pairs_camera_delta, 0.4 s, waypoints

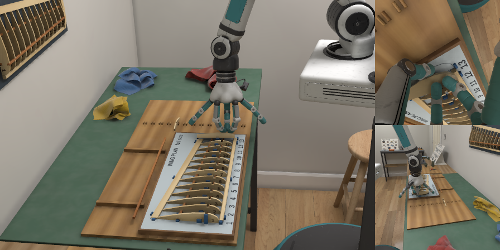R 122 12 1687, 4 97 26, -10 26 -96, 17, tips 0 -20 146, 112 -36 129, 11 11 144, -10 10 143, -113 -37 129. Base. Camera 840, -5 -89 -46

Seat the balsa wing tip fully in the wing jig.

position x=+0 y=-10 z=-9 rotation rx=+0.4 ry=+0.1 rz=-0.3 grip=+23 thumb thumb_x=+0 thumb_y=+0 thumb_z=+0 index index_x=+0 index_y=+0 index_z=+0 middle middle_x=+4 middle_y=+13 middle_z=+7 ring ring_x=-9 ring_y=+21 ring_z=+10 little little_x=+0 little_y=+0 little_z=+0 | base forward=-1 left=+0 turn_left=+0.0
